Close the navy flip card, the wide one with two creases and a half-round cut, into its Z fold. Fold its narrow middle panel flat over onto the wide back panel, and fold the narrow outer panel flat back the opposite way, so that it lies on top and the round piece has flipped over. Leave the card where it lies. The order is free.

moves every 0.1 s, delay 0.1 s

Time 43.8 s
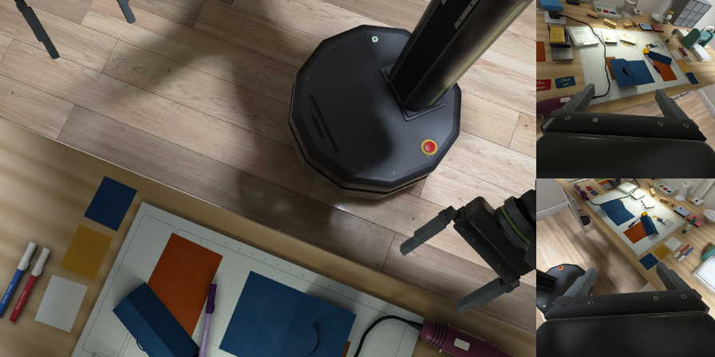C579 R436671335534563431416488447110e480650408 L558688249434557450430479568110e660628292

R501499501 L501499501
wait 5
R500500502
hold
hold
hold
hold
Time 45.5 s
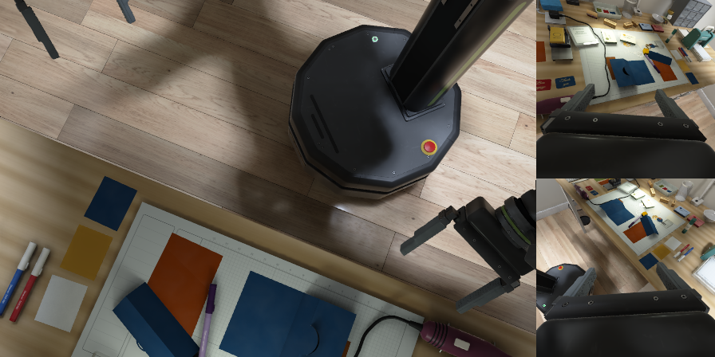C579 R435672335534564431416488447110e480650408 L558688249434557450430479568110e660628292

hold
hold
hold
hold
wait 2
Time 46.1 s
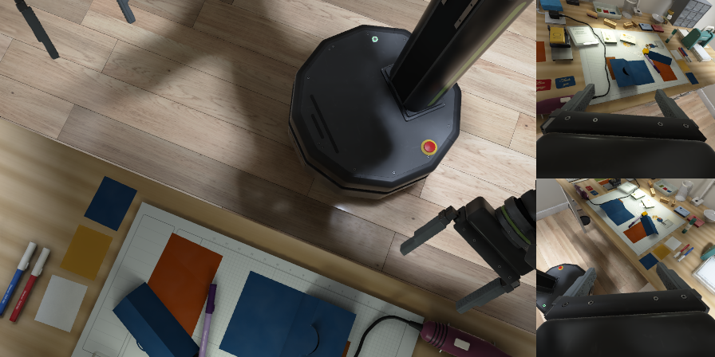C579 R435672335534563431416488447110e480650408 L558688249434557450430479568110e660628292

hold
hold
hold
hold
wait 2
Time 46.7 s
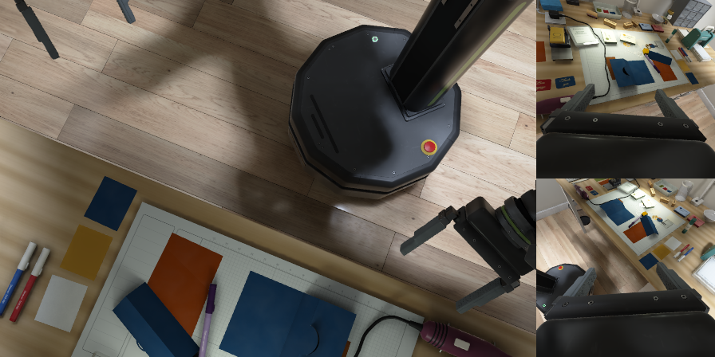C579 R435672335534563431416488447110e480650408 L558688249434557450430479568110e660628292

hold
hold
hold
hold
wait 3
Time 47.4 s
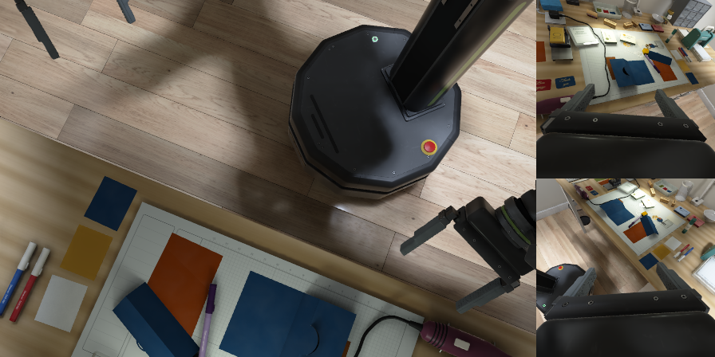C579 R435672335534563431416488447110e480650408 L558688249434557450430479568110e660628292

hold
hold
hold
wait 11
L491504497499497498500
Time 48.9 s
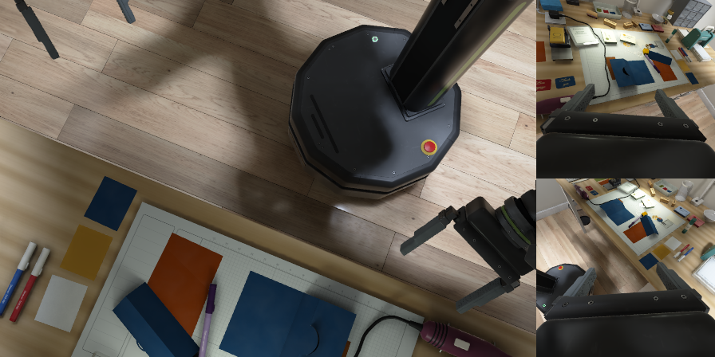C579 R435672335534563431416488447110e480650408 L558688249434557450430479568110e660628292

L481511493499494496500
L472517490500491494500
L466522488500489493500
L464526488499489493500
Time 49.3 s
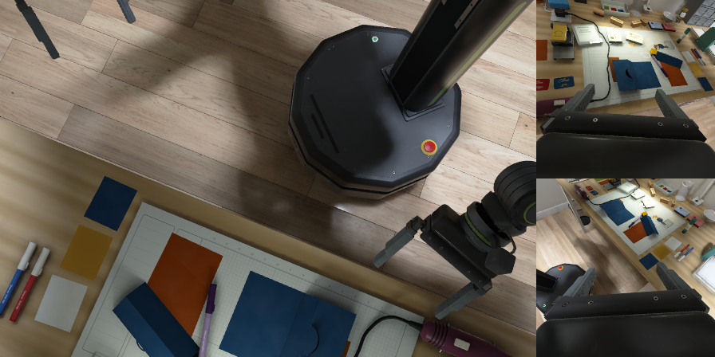C579 R435672335534564431416488447110e480650408 L546695244446561442421485559110e645649298

L465528488499489492500
L468530489499488492500
L471531490499488493500
L477527492499490494500
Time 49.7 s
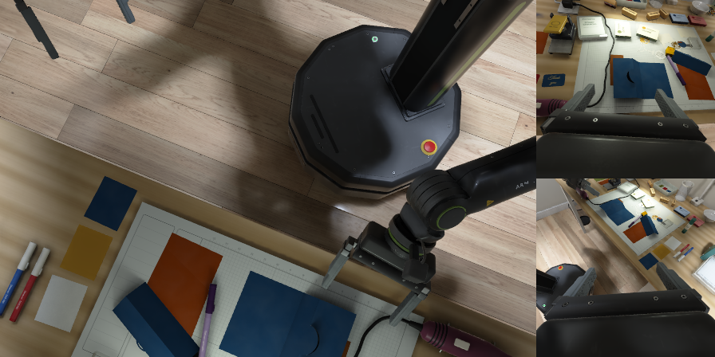C579 R435672335534564431416488447110e480650408 L531709238464565433410496544110e618667304

L485520495500493496500
L493510498500496498500
L499502500
hold
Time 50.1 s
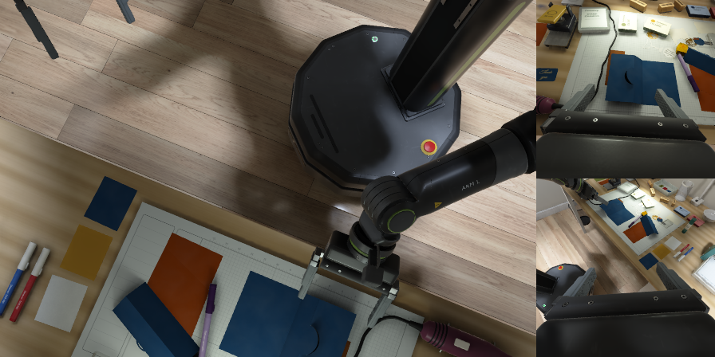C579 R435672335534563431416488447110e480650408 L527715237472566431407500538110e609670305

L501499501
hold
hold
L501499501
hold
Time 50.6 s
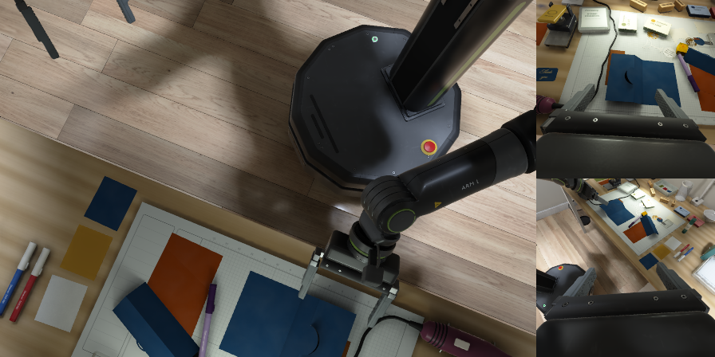C579 R435672335534563431416488447110e480650408 L527715237472566431407500538110e609670306

hold
hold
hold
hold
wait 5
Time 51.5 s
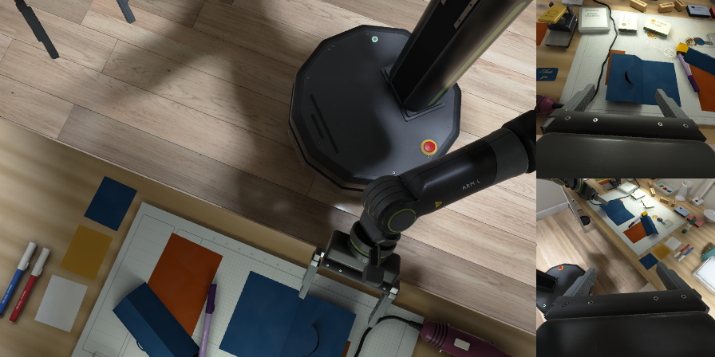C579 R435672335534563431416488447110e480650408 L527715237472566431407500538110e609670306

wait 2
L496507494
L492516487
L492524487
L495528492
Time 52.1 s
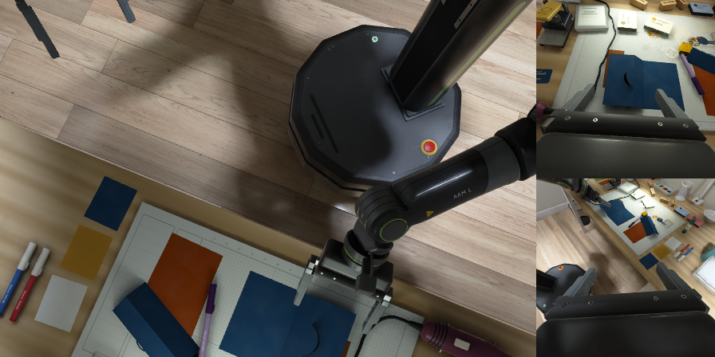C579 R435672335534563431416488447110e480650408 L525720233472566431407500538110e606670303

L498524497
L500516501
L499511503
L498508502
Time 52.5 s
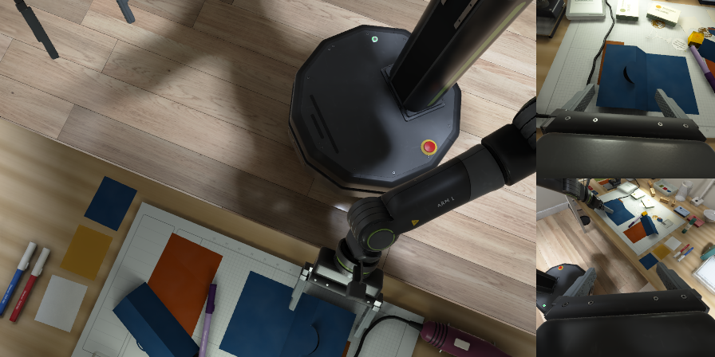C579 R435672335534563431416488447110e480650408 L524730232472566431407500538110e602671302

L498504501
hold
L501499501
hold
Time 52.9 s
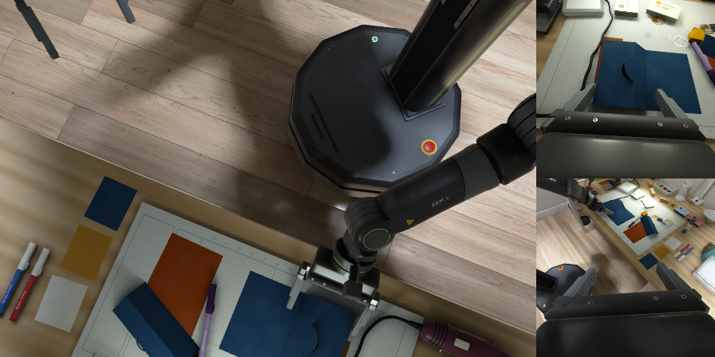C579 R435672335534563431416488447110e480650408 L523732232472566431407500538110e600671302

hold
hold
hold
hold
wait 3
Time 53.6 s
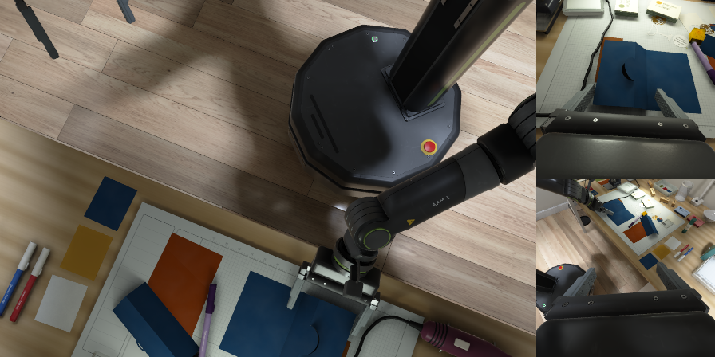C579 R435672335534563431416488447110e480650408 L523732232472566431407500538110e600671302

hold
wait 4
L500500501
L501502501
L501503501
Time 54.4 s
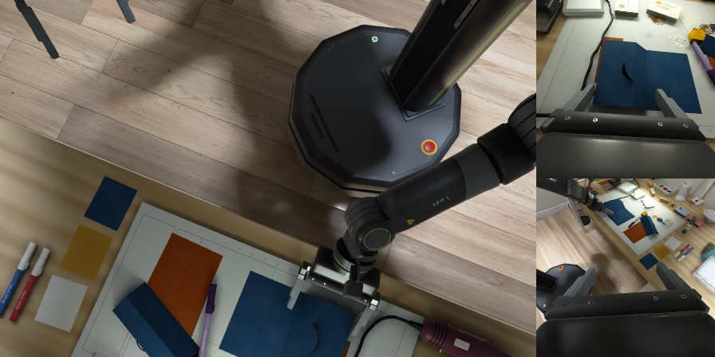C579 R435672335534563431416488447110e480650408 L523732232472566431407500538110e600671302

L500504501
L500503501
L500503501
L501505501
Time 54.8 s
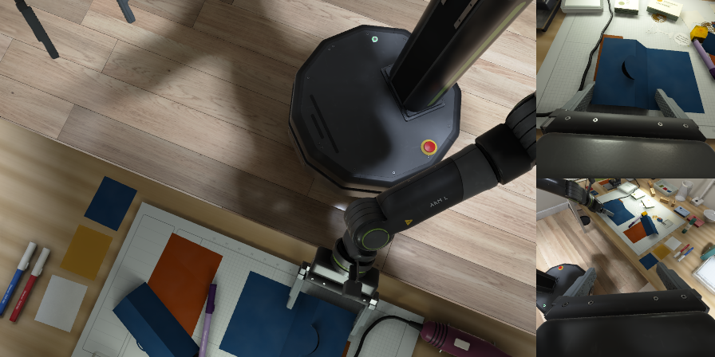C579 R435672335534563431416488447110e480650408 L523733232471566431407500538110e599672302

L501499500500500500500
hold
hold
L501500501
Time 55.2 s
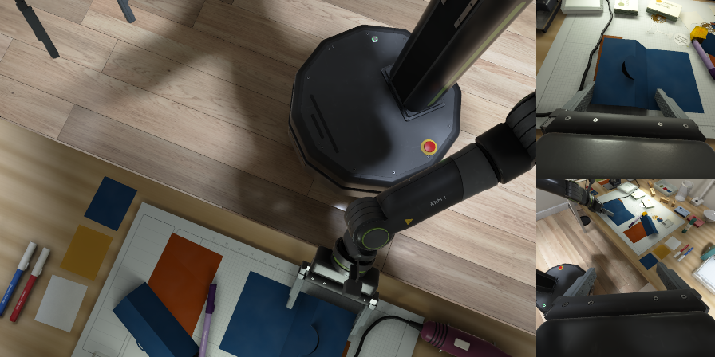C579 R435672335534563431416488447110e480650408 L523733232471566430407500538110e599672302

hold
hold
L499500502500500499484
L497501502500500499475
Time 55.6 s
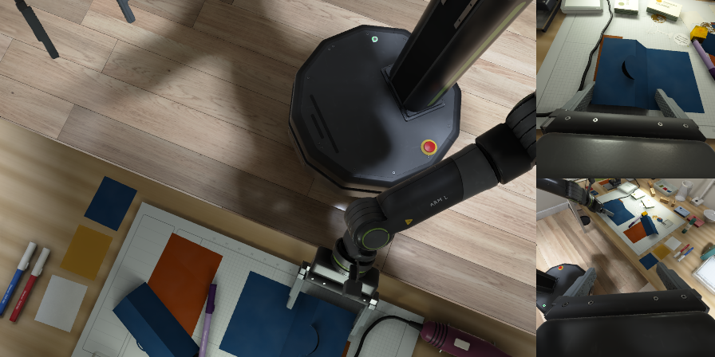C579 R435672335534563431416488447110e480650408 L523733232471566430408500538110e599672302

L496501503
L496501503500500500470
L497501502
L497501502500500500490
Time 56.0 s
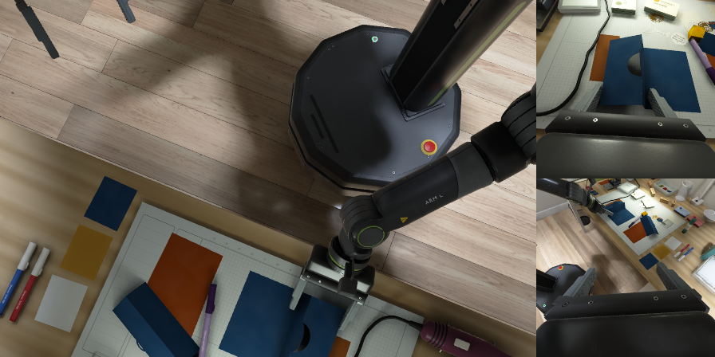C579 R435672335534563431416488447110e480650408 L521733233471566430407500538077e598672303

L496501503
L496501503
L496501502
L496501502
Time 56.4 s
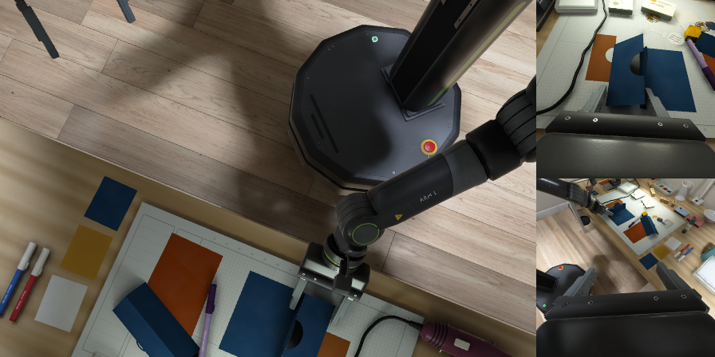C579 R435672335534563431416488447110e480650408 L519733234471566430407500538067e596672304

hold
L500501501501500499497
hold
hold
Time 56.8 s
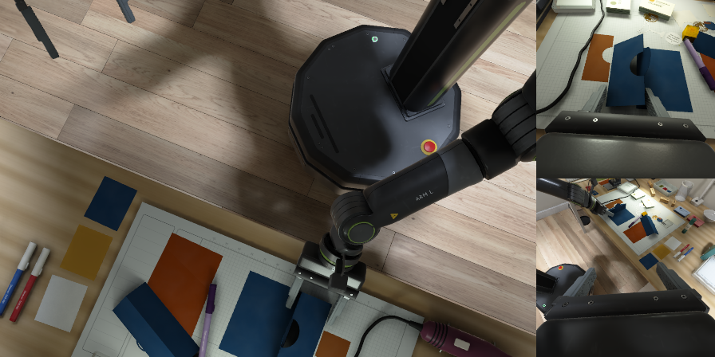C579 R435672335534563431416488447110e480650408 L517733234471566431407500538067e595672304

hold
hold
hold
hold
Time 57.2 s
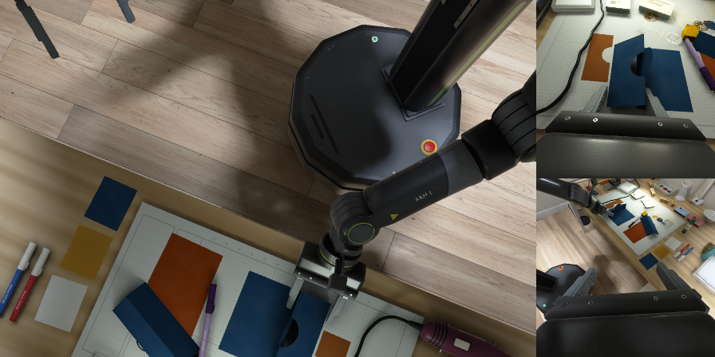C579 R435672335534563431416488447110e480650408 L517733234471566431408500538064e595672304

hold
hold
hold
hold
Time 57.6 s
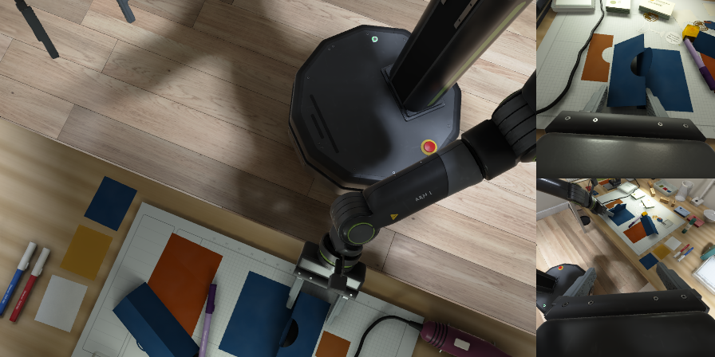C579 R435672335534563431416488447110e480650408 L517733234471566431408500538064e595672304

hold
hold
hold
hold
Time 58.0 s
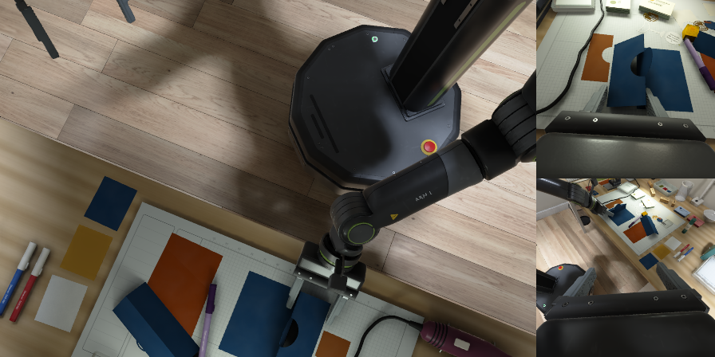C579 R435672335534563431416488447110e480650408 L517733234471566431408500538064e595672304

hold
L502495500499499497508
L501489501498499494513
L495484503496499490500
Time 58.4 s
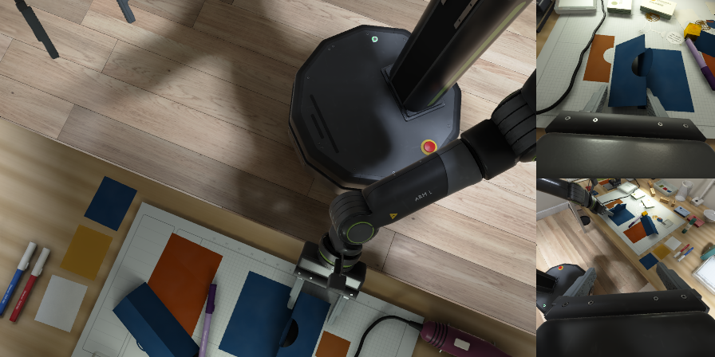C579 R435672335534563431416488447110e480650408 L518732234474566430407503537064e594673304

L491485505494500486515
L483489507493500484500
L478494509494500484505
L476499510495500488500
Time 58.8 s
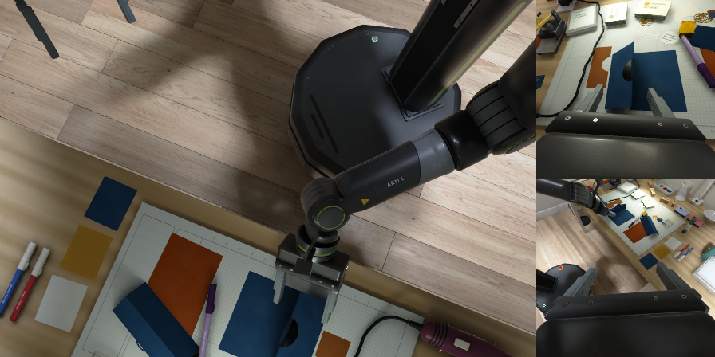C579 R435672335534563431416488447110e480650408 L510727237490564424411529536084e581673308

L479504509497500492494
L487506506498500496500
L494505504499500498479
L496504503
